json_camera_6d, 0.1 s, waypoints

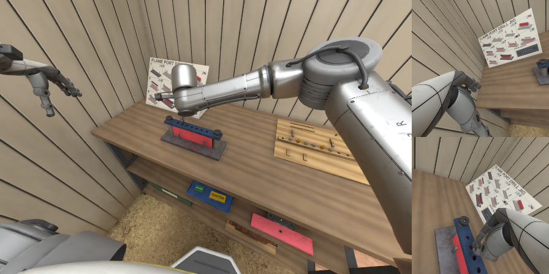R -108 -91 625, 0 72 70, -26 -67 69, 3, tips 16 37 134, 18 63 135, 7 49 68, -11 47 60. L -457 -114 445, 0 72 70, 12 69 -71, 104, tips 9 10 133, 25 -112 135, 6 -113 135, -11 -113 131. Base. Camera 512, 0 -72 -70
{"right": {"position": [-0.108, -0.091, 0.625], "rotation": [-0.965, 0.180, -0.190, -0.262, -0.672, 0.693], "gripper": 0.003, "thumb": [0.016, 0.037, 0.134], "index": [0.018, 0.063, 0.135], "middle": [0.007, 0.049, 0.068], "ring": [-0.011, 0.047, 0.060]}, "left": {"position": [-0.457, -0.114, 0.445], "rotation": [0.993, -0.080, 0.084, 0.116, 0.691, -0.713], "gripper": 0.104, "thumb": [0.009, 0.010, 0.133], "index": [0.025, -0.112, 0.135], "middle": [0.006, -0.113, 0.135], "ring": [-0.011, -0.113, 0.131]}, "base": [0.000, 0.000, 0.000]}

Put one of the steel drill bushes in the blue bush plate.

{"right": {"position": [-0.108, -0.087, 0.628], "rotation": [-0.966, 0.173, -0.190, -0.257, -0.674, 0.693], "gripper": 0.000, "thumb": [0.018, 0.050, 0.131], "index": [0.019, 0.052, 0.132], "middle": [0.007, 0.049, 0.068], "ring": [-0.011, 0.047, 0.060]}, "left": {"position": [-0.458, -0.114, 0.446], "rotation": [0.994, -0.074, 0.078, 0.108, 0.690, -0.716], "gripper": 0.104, "thumb": [0.009, 0.010, 0.133], "index": [0.025, -0.112, 0.135], "middle": [0.006, -0.113, 0.135], "ring": [-0.011, -0.113, 0.131]}, "base": [0.000, 0.000, 0.000]}
